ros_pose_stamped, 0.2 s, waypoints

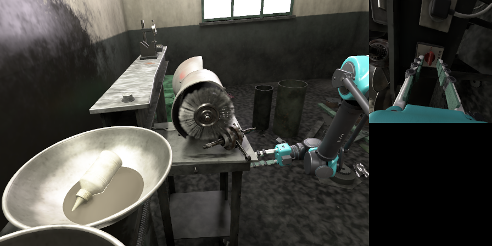R 302 -701 604, 98 -4 -17, -17 0 -99, 36. Camera 559 63 1206, 2 -89 -46, -100 1 -7
pose: {position: {x: 0.3017, y: -0.7014, z: 0.6037}, orientation: {x: -0.532, y: 0.551, z: -0.464, w: 0.445}}
gripper: {position: 0.0362}

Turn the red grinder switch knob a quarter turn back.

pose: {position: {x: 0.3062, y: -0.7016, z: 0.6026}, orientation: {x: -0.534, y: 0.550, z: -0.464, w: 0.443}}
